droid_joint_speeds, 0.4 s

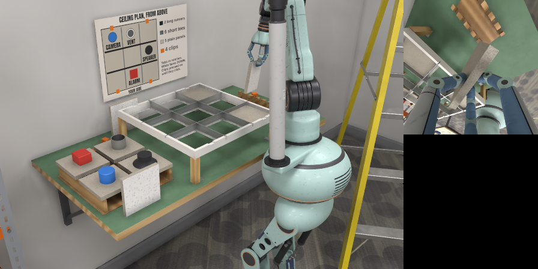R joints 39 18 93 15 71 117, 396 -253 264, 3 21 -98, -95 -31 -9, 20, tips 0 -17 147, 15 10 146, -16 10 146. Torso joints 303. Base. Camera -790 1264 891, 63 -62 -47, -70 -72 0

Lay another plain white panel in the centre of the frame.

[-0.01, -0.05, -0.01, 0.13, 0.17, -0.26, 0.96, 0.000, 0.000, 0.000, 0.000, 0.000, 0.000, 0.000, 0.000, 0.000, 0.000, 0.000, 0.000, 0.000]
